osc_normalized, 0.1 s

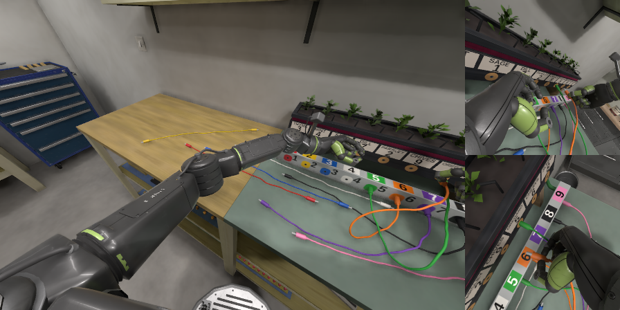R 475 -494 153, 50 37 -78, -20 -83 -52, 2, tips 18 34 106, 18 58 108, 6 45 63, -10 43 56, -22 42 51. L 514 -309 175, -52 -83 -22, -85 53 -1, 9, tips 18 -30 107, 18 -63 107, 6 -44 74, -10 -40 66, -21 -39 60. Base. Camera 104 12 504, 72 15 -68, 20 -98 0

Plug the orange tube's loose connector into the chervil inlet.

[-0.031, -0.134, -0.009, 0.019, 0.010, -0.072, 1.00, 0.000, 0.000, 0.000, 0.000, 0.000, 0.000, 0.000, 0.000, 0.000, 0.000, 0.000, 0.000, 0.000, 0.000, 0.000, 0.000, 0.000, 0.000, 0.000, 0.000, 0.000, 0.81, 0.000, 0.000, 0.000, 0.000, 0.000, 0.000, 0.000, 0.000, 0.000, 0.000, 0.000, 0.000, 0.000, 0.000, 0.000, 0.000, 0.000, 0.000]
